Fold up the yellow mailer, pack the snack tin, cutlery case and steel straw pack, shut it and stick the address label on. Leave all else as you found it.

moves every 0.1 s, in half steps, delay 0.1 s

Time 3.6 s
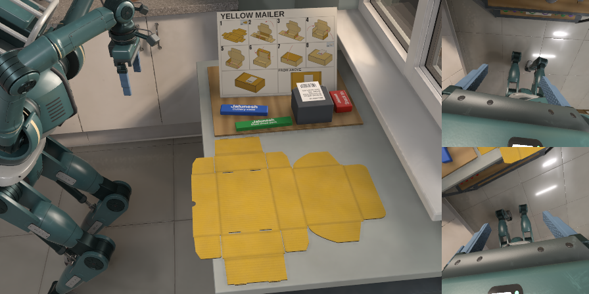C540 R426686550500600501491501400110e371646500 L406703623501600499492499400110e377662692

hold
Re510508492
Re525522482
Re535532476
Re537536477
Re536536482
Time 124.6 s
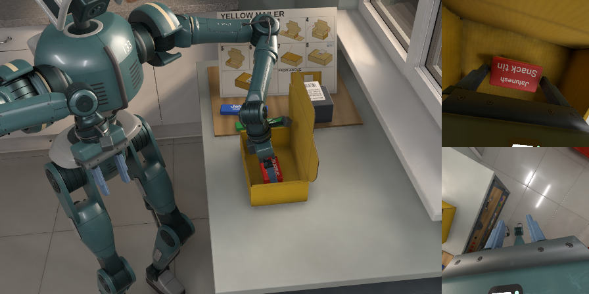C540 R430692451518597482430500429044e350638432 L523750528524597502511499401110e520676598

L495388516501502503497
L488420551501504505500
L479452587502506508497
L473484609501508510500
L471500615500508512497
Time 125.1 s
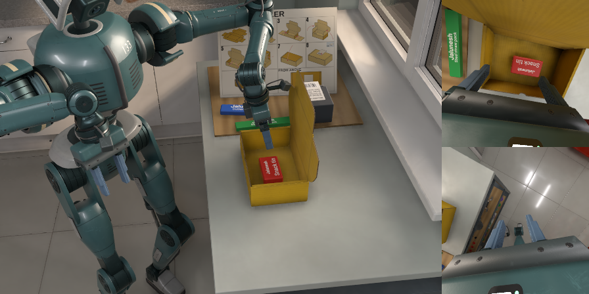C540 R430692451519597482430500429044e350638432 L520729541520598501507500400104e517667612

L471510615500508512500
L469514614501508510497
L468516616501506510500
L469514614501506510497e384500598
L471514615501508510500e372502587
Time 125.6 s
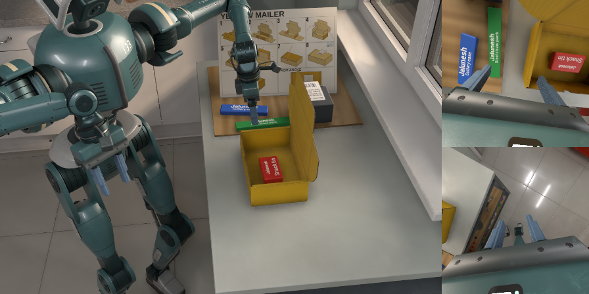C540 R430692451519597482430500429044e350638432 L512732572511599500500500400095e496667643

L472518614499508509497e368498573
L472528611500506512500e377492555
L473538605500506512497
L481548575500506507500
L488554544501506505497
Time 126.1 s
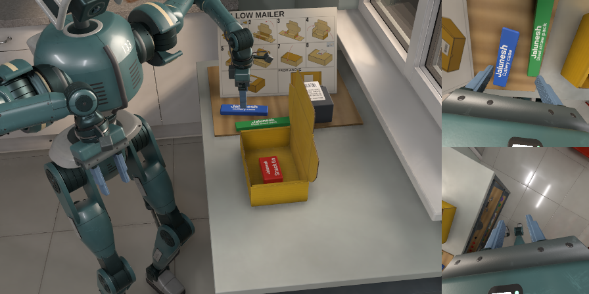C540 R429692451519597482430500429044e350638432 L504741602501600499493499400089e461665661

L496538519
L499518506502502501497
L501504503500500500500
L500500500500498500497
hold
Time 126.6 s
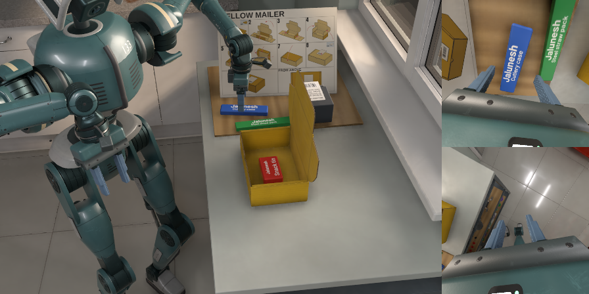C540 R429692451519597482430500429044e350638432 L504746605500600499492499400080e461664661

L500500500500500500497
L500500500
L500500500500500500497
hold
L500500500500500500497
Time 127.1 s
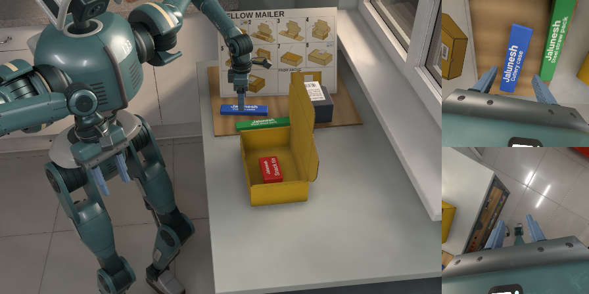C540 R430692451519597482430500429044e350638432 L504746604500600499492499400074e461664661

hold
L502502501500500500497e496506502
L505508503500502500500
L508512507500502500497
L509514508
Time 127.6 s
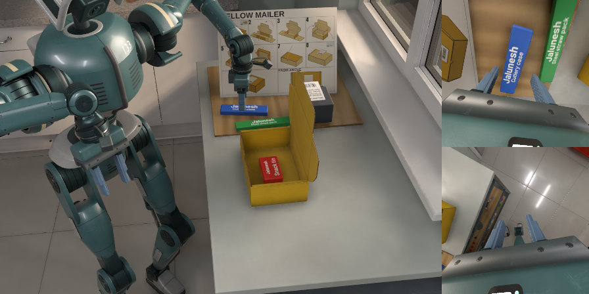C540 R429692451519597482430500429044e350638432 L504747605500600499491499400065e461665661

L507520504500500500497
L502526501
L500530500500502500497
L500528500
L500522500500500500500
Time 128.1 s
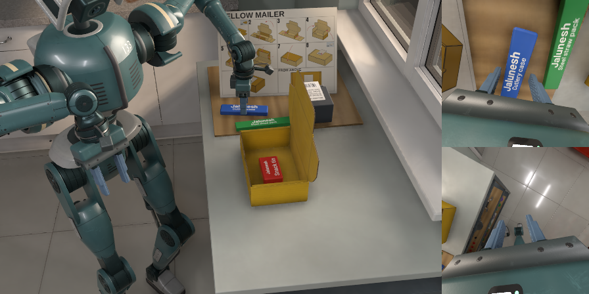C540 R430692451519597482430500429044e350638432 L506754606500600499490499400059e465665660

L500512500e502508501
L500506500
hold
hold
L500500500500500500497
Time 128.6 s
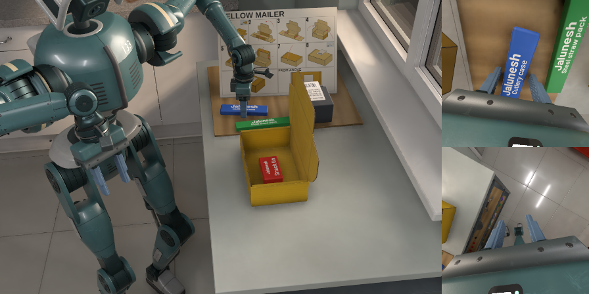C540 R430692451519597482430500429044e350638432 L506756606500600499490499400059e466666660

hold
L500500500500500500497
hold
L500500500500500500497
hold
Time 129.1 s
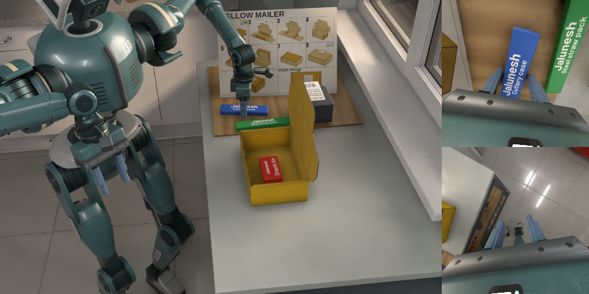C540 R430692451519597482430500429044e350638432 L506756606500600499490499400051e466666660

L500500500500500500497
hold
L500500500500500500497
hold
L500500500500500500497
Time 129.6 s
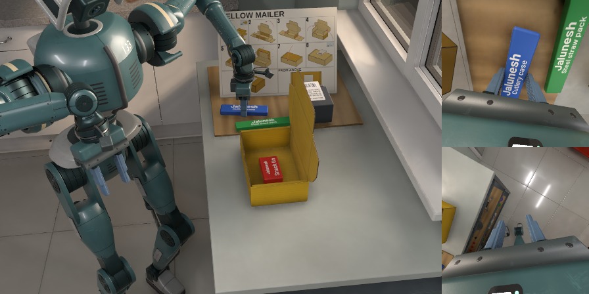C540 R430692451519597482430500429044e350638432 L506756606500600499490499400045e466666660

hold
L500500500500500500497
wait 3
L501466498500498500500
L503434490500492500500
L510422459500468500500e508506495
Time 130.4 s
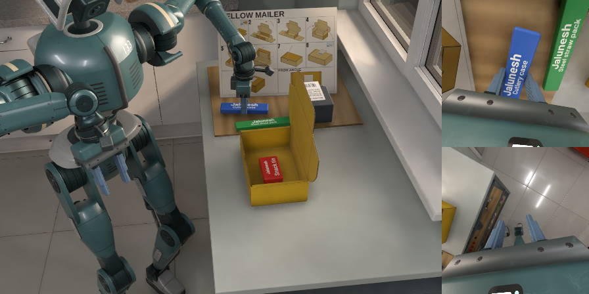C540 R430692451518597482430500429044e350638432 L506751605500600499492499400042e465666660

L517430424502442501500e555520486
L525444399502430501500e597522466
L528460389500426500500
L528472386500426500500
L527476384500426500500
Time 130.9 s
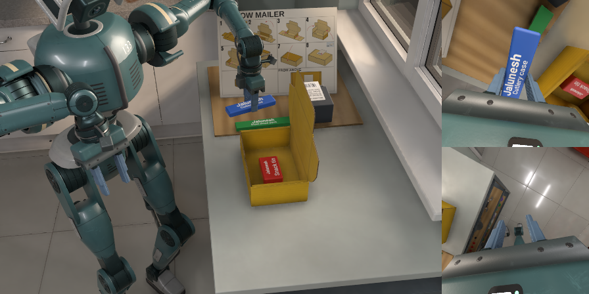C540 R430692451518597482430500429044e350638432 L511736583500600499545499410042e480669654

L527478384500426500500
L529478385500426500500
L529478385500426500500
L528480382500426500500e574484390
L528488382501426498500e561484385
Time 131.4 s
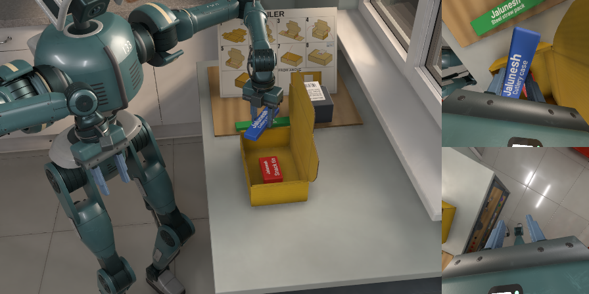C540 R430692451519597482430500429044e350638432 L519729548499600500593501464042e512666623

L527502388499430497500e548488391
L521522417498440499500
L513536450498454499500
L506532478498476499500
L502514492500492500500
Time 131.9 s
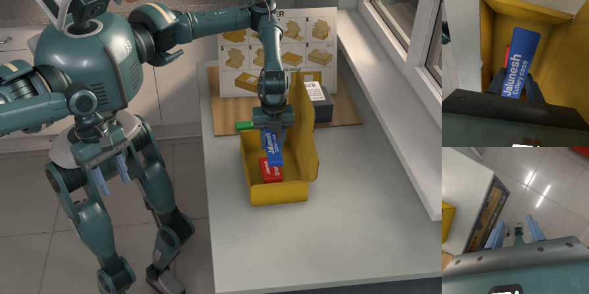C540 R430692451519597482430500429044e350638432 L524735529500600499599500510042e520666604

hold
hold
hold
hold
L500522500
L498544499
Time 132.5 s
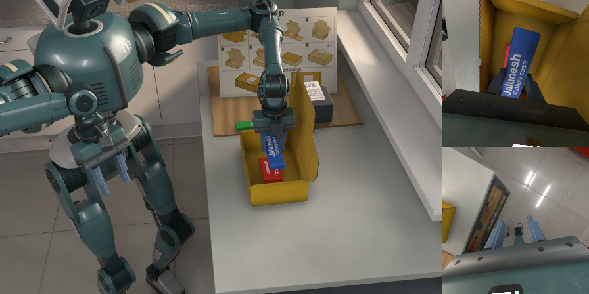C540 R430692451519597482430500429044e350638432 L524735529500600500599500511042e520667603

L498556499
L500552500
L500542500498500499500
L500532500
L500520500
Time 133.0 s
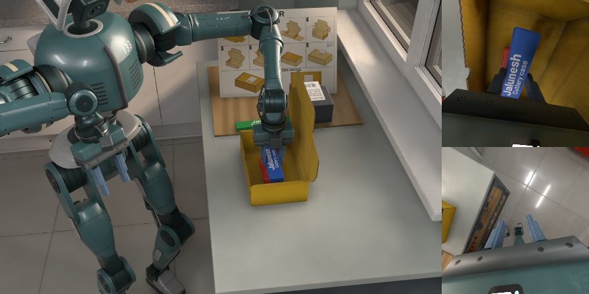C540 R430692451519597482430500429044e350638432 L524748529500600499599500511042e520671601

L500512500500500500512
hold
hold
hold
hold
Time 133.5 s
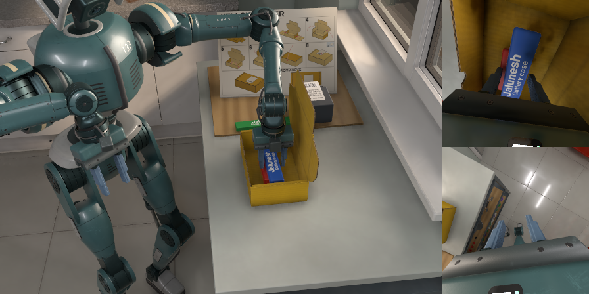C540 R430692451519597482430500429044e350638432 L524751529500600499599500511054e520672601

hold
L500450500
L500404504500504500500e498462520
L491396527500524500500
L481420556500548500497
L471460585500566500500
